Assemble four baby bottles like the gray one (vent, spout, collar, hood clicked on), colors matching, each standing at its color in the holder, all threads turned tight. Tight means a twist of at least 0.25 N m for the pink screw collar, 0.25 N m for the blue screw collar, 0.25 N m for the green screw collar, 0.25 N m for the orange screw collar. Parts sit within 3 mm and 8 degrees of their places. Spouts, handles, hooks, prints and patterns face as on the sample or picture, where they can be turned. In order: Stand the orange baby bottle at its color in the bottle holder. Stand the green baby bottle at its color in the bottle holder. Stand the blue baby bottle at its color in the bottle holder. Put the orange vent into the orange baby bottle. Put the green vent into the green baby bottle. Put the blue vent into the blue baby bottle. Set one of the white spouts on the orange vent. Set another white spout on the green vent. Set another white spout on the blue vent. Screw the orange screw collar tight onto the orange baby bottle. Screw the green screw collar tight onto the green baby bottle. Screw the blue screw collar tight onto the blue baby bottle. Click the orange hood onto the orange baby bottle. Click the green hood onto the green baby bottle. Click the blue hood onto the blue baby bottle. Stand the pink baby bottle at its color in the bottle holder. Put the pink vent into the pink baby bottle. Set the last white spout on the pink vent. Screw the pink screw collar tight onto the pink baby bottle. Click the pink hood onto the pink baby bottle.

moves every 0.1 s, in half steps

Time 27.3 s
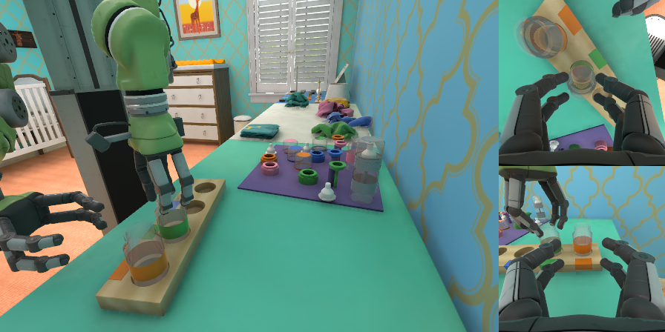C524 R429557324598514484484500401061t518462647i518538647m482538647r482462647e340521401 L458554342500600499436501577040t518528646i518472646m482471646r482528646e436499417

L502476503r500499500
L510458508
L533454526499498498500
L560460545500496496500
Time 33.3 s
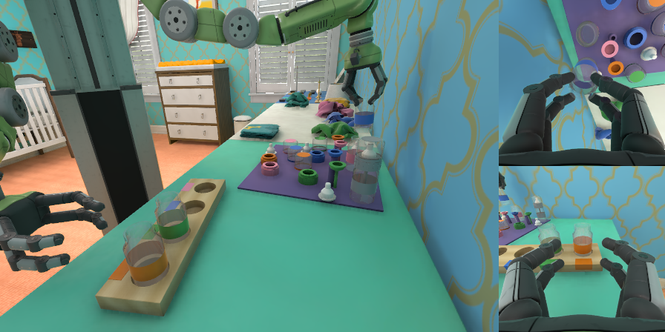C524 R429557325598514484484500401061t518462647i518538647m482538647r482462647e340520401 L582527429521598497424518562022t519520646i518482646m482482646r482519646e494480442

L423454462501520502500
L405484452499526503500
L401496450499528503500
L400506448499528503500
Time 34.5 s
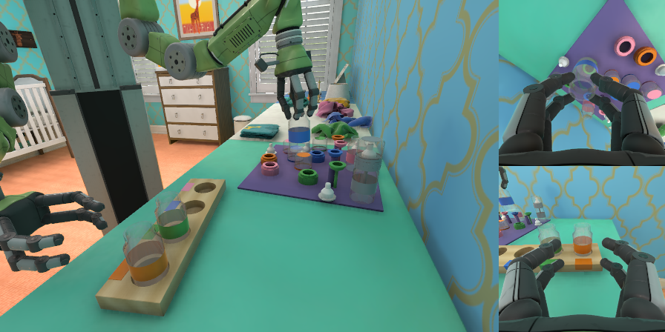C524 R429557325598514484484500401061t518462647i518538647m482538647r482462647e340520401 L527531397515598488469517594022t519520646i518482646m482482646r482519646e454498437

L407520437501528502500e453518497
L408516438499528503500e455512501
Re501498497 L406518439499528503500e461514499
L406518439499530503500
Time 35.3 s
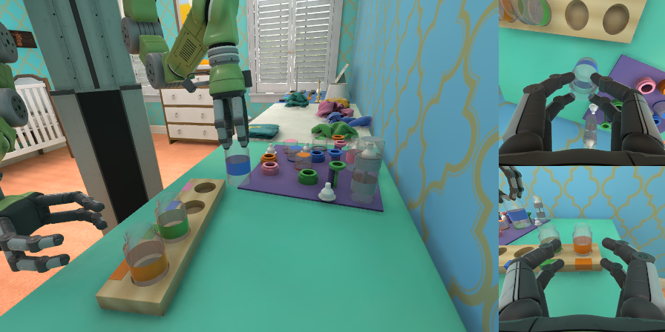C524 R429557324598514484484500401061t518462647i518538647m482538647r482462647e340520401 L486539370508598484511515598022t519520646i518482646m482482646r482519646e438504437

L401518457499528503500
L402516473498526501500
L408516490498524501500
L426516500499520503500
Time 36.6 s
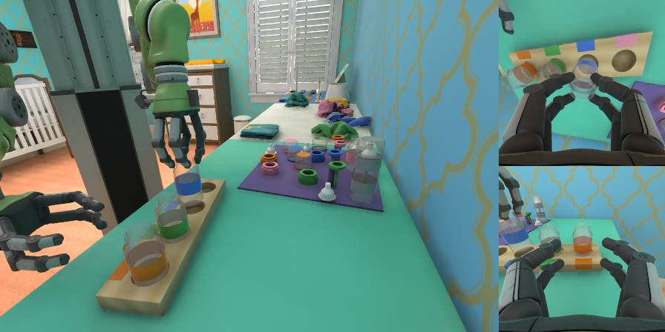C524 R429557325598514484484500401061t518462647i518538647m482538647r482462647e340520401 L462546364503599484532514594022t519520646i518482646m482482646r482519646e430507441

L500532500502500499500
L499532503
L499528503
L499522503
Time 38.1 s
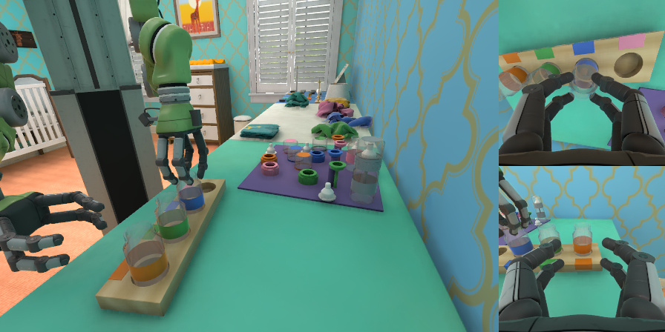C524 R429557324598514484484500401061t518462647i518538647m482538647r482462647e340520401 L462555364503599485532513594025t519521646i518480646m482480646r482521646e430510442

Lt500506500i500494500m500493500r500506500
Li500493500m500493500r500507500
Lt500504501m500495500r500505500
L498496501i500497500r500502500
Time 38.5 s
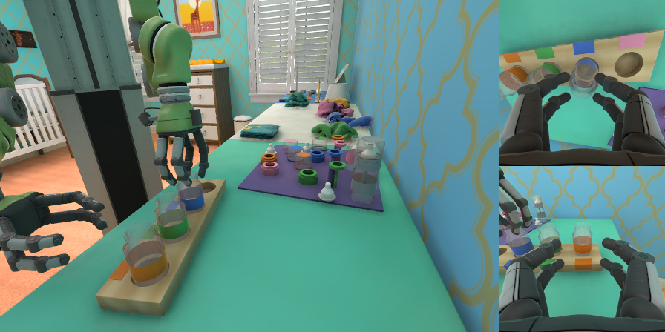C524 R429557324598514484484500401061t518462647i518538647m482538647r482462647e340520401 L462554364503599485532513594038t519527646i518473646m482473646r482527646e430510442

L499478503
L507458503500498500500
L528446503500490500500
L555450507503482501500
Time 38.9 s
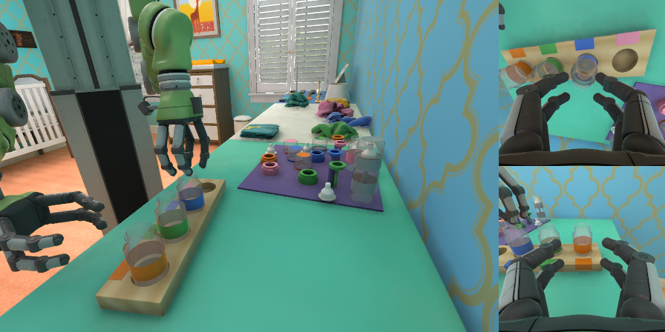C524 R429557324598514484484500401061t518462647i518538647m482538647r482462647e340520401 L464547364504599485530513595039t519527647i518473647m482473646r482528646e431508441

L578470521503474501500
L590490537503468501500
L595502551503466501500
L591502560503466501500
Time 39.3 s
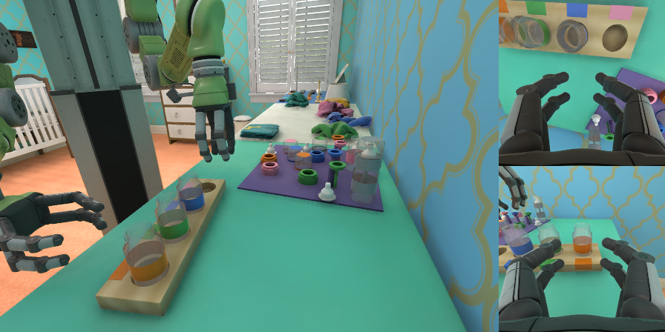C524 R429557324598514484484500401061t518462647i518538647m482538647r482462647e340520401 L482544371505599488509511599039t519527647i518473647m482473646r482528646e435505438

L585504569504466500500
Re502498499 L581502574504464500500e521504503
L578502576503464501500
L576502577503466501500
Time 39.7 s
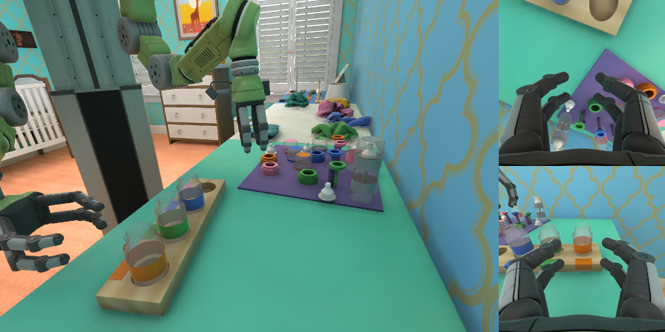C524 R429557325598514484484500401061t518462647i518538647m482538647r482462647e340520401 L500545386507599492484509598039t519527647i518473647m482473646r482528646e440505439

L574504578504466502500
L576502577504466502500
L578502576503466501500
L579502575503466501500
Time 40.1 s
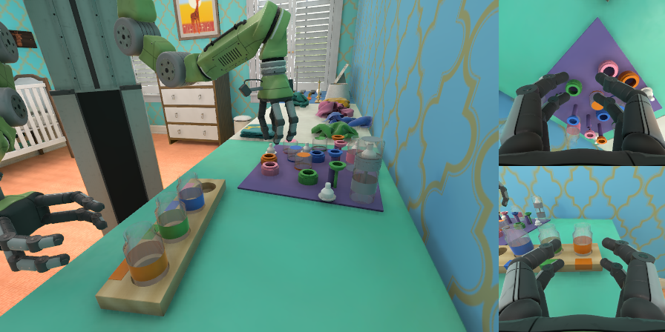C524 R429557325598514484484500401061t518462647i518538647m482538647r482462647e340520401 L516546402506600495460507591039t519527647i518473647m482473646r482528646e447503440

L580502572503464501500
L582502568503464501500
L586502566503466501500
Re500498500 L586502566501466502500e573486505
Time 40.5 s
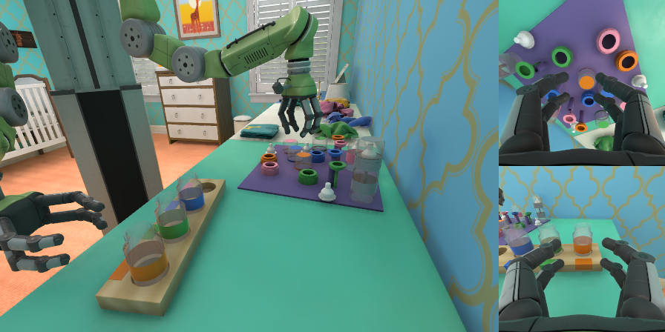C524 R429557325598514484484500401061t518462647i518538647m482538647r482462647e340520401 L534547416504600498438504579039t519527647i518473647m482473646r482528646e459500440

L586502563501466502500
L586502563501466502500
L587500565501466502500
L586500563501466502500
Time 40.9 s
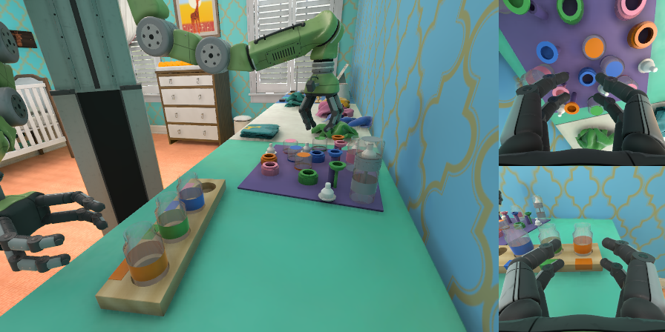C524 R429557325598514484484500401061t518462647i518538647m482538647r482462647e340520401 L552548430501600499421502561039t519527647i518473647m482473646r482528646e476494443

L584500560501466502500
L576500555502470499500
L559500543502476499500
L539498527502484499500
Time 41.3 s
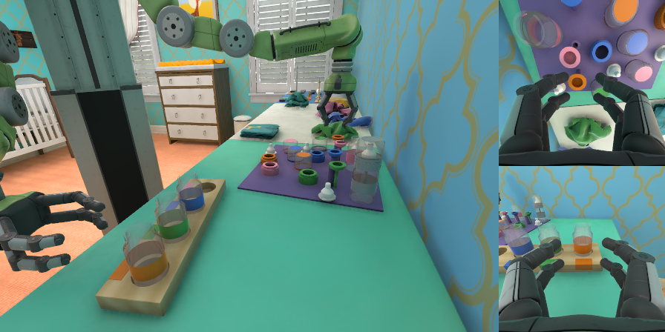C524 R429557325598514484484500401061t518462647i518538647m482538647r482462647e340520401 L568548442499600500409499542039t519527647i518473647m482473646r482528646e491484447

L519498514501492497500
hold
L497498499
hold
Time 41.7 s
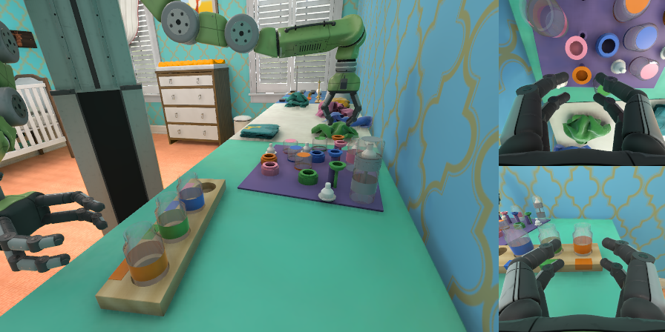C524 R429557325598514484484500401061t518462647i518538647m482538647r482462647e340520401 L571548444500600500408500539039t519527647i518473647m482473646r482528646e494482447

hold
hold
hold
L497516502
L497536502498500501500
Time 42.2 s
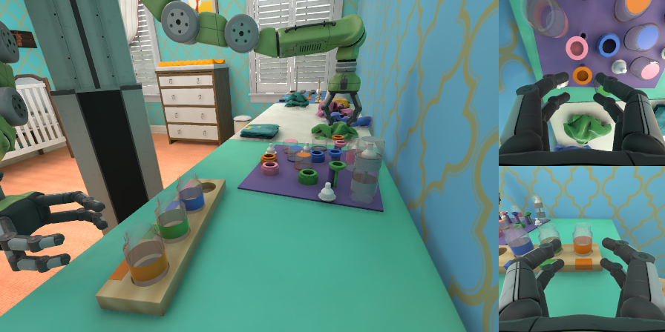C524 R429557325598514484484500401061t518462647i518538647m482538647r482462647e340520401 L571548443500600500408500539039t519527647i518473647m482473646r482528646e494483447

L497548502
L498544501t500497500i500503500m500502500r500498500
L497538499t500495500i500505500m500505500r500495500
L497526499t500495500
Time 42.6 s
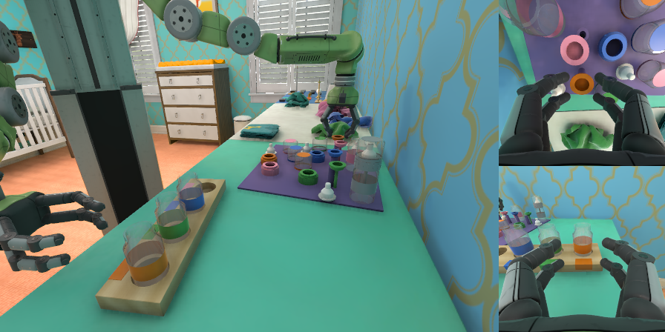C524 R429557325598514484484500401061t518462647i518538647m482538647r482462647e340520401 L571559444499600500408499539035t519525647i518474646m482474646r482526646e495484447

L497512499t500495500i500505500m500505500r500495500
L497502502t500495500i500505500m500505500r500495500
Lt500495500i500505500m500505500r500495500
Lt500495500i500505500m500505500r500495500
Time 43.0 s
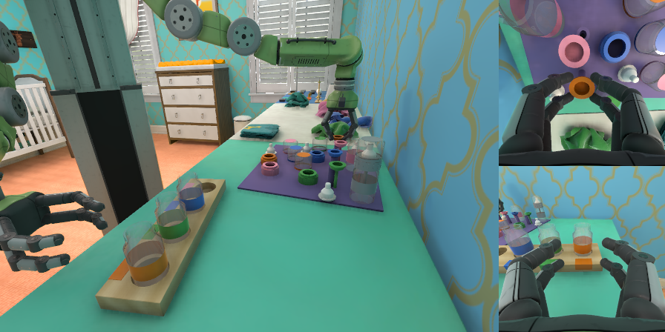C524 R429557325598514484484500401061t518462647i518538647m482538647r482462647e340520401 L571561444500600500408500539023t519519647i518480647m482480647r482520647e495484447

Lt499500500i500505500m500500501r500495500
Lt500498499i500502499m500502499r500498499
hold
Lr500499499
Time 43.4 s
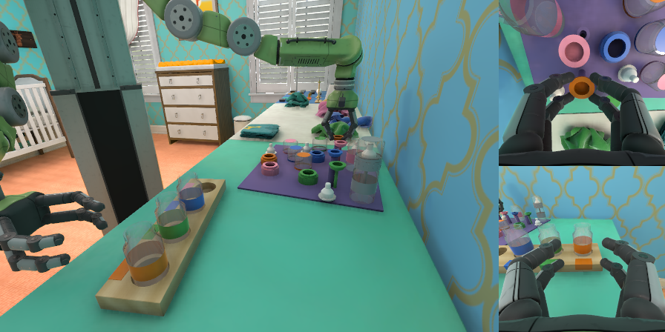C524 R429557325598514484484500401061t518462647i518538647m482538647r482462647e340520401 L571561444500600500408500539022t519519647i518481647m482481647r482519647e495484447

hold
hold
hold
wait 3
L496472500
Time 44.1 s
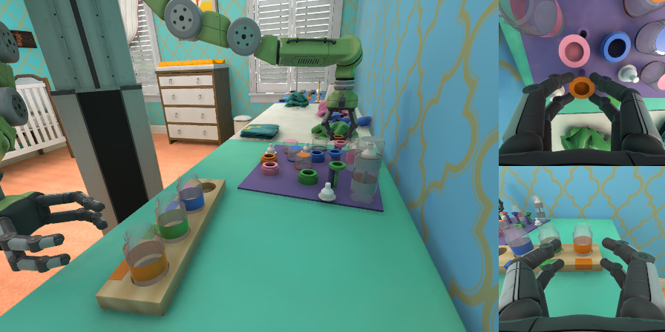C524 R429557325598514484484500401061t518462647i518538647m482538647r482462647e340520401 L571561444500600500408500539022t519518647i518481646m482481646r482519646e495484447

L496448500
L496430500
L491428497
L477428479500504500500
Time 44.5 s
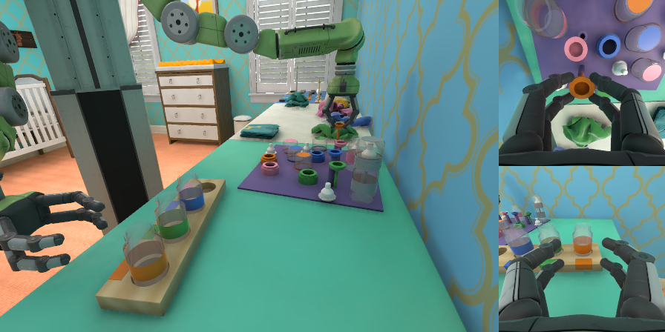C524 R429557325598514484484500401061t518462647i518538647m482538647r482462647e340520401 L571551443500600500408500539022t519518647i518481646m482481646r482519646e493482447

L458440458500510500500
L437460436501514502500
L423480421501518502500
L417492416499518503500e439530468
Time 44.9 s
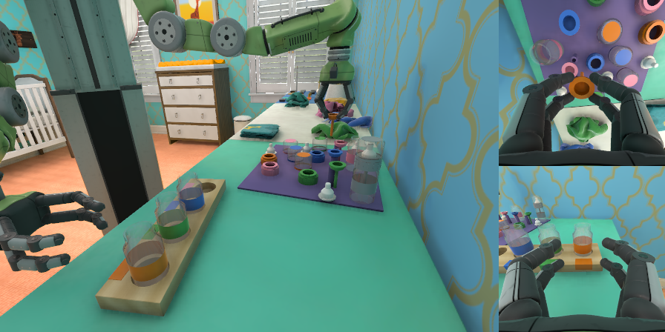C524 R429557325598514484484500401061t518462647i518538647m482538647r482462647e340520401 L559540431501600500412501547022t519518647i518481646m482481646r482519646e483485442

L417494416499518503500
L420494416499520503500
L420494416498520501500
L417494416498518501500
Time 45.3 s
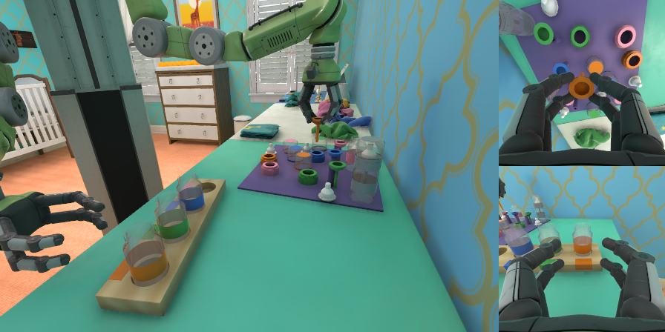C524 R429557325598514484484500401061t518462647i518538647m482538647r482462647e340520401 L543538413501600500419501559022t519518647i518481646m482481646r482519646e470490437

L417494416499518503500
L417494416499518503500
L418494415499518503500
L417494416499520503500e460504478
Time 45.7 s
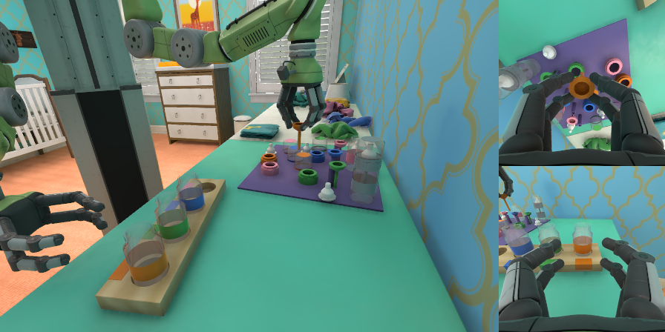C524 R429557325598514484484500401061t518462647i518538647m482538647r482462647e340520401 L526537396500600500428500569022t519518647i518481646m482481646r482519646e460490432

L417492416500520500500e464504478
L418492415498518501500e468502476
L418492415498518501500
L417494416499518503500
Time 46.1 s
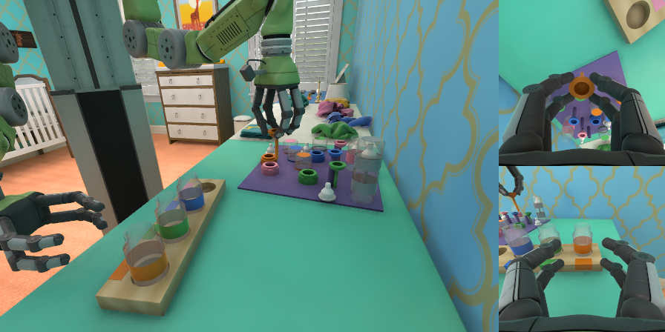C524 R429557325598514484484500401061t518462647i518538647m482538647r482462647e340520401 L511536380501600500436500577022t519518647i518481646m482481646r482519646e452491427

L418494417499518503500
L420494416498520501500
L420492416498520501500
L419492419500518500500
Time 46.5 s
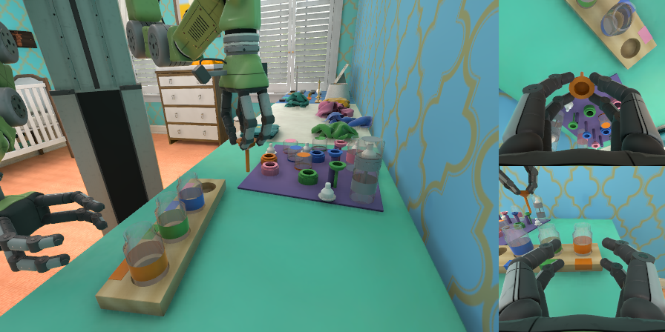C524 R429557324598514484484500401061t518462647i518538647m482538647r482462647e340520401 L492535360500600500449500586022t519518647i518481646m482481646r482519646e448489421

L421492418500518500500e483492456
Re500502500 L420492416498518501500e485494450
L420492416498518501500
L419490419498518501500
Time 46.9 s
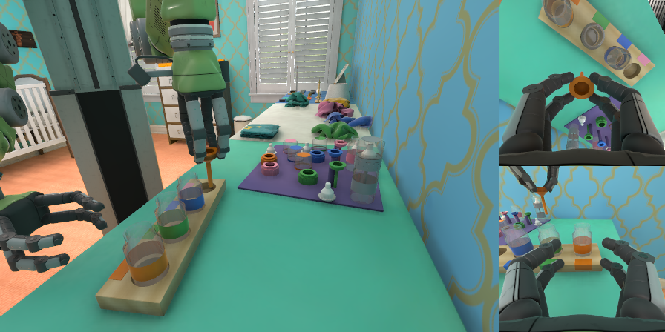C524 R429557324598514484484500401061t518462647i518538647m482538647r482462647e340520401 L476533342500600501461499592022t519518647i518481646m482481646r482519646e444486411

L420492421498518501500
L423492421498518501500
L428492425498518501500
L443492442498514501500
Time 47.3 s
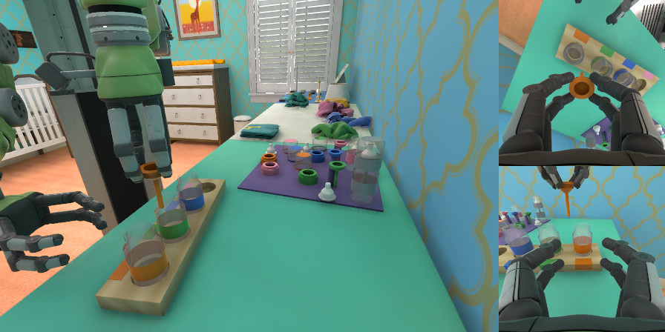C524 R429557324598514484484500401061t518462647i518538647m482538647r482462647e340520401 L460532325500600501473499596022t519518647i518481646m482481646r482519646e440482399

L461494461497510499500
L481496481
hold
hold
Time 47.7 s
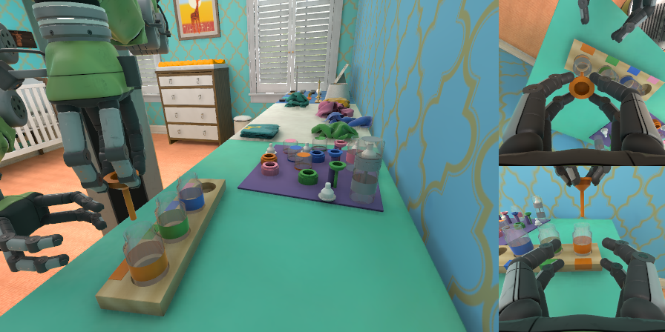C524 R429557324598514484484500401061t518462647i518538647m482538647r482462647e340520401 L454531320500600500478500597022t519518647i518481646m482481646r482519646e438480395

hold
hold
hold
hold
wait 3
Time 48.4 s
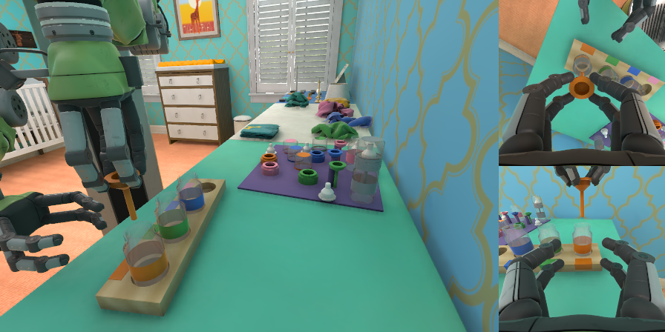C524 R429557324598514484484500401061t518462647i518538647m482538647r482462647e340520401 L455531320500600500477500597022t519518647i518481646m482481646r482519646e438480395

hold
hold
L499500503
L502500503
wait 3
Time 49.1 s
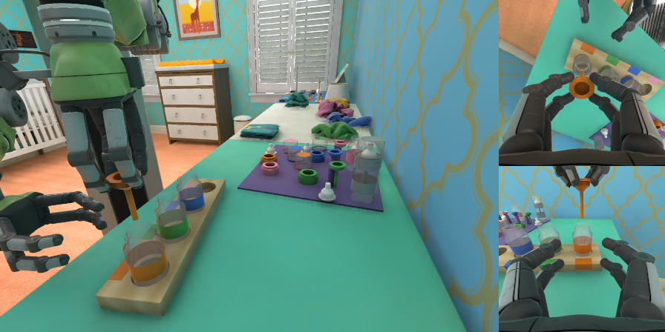C524 R429557324598514484484500401061t518462647i518538647m482538647r482462647e340520401 L455532320500600500477500597022t519518647i518481646m482481646r482519646e438480395

L498504504
L499512506499500498500
L500526504
L499536503
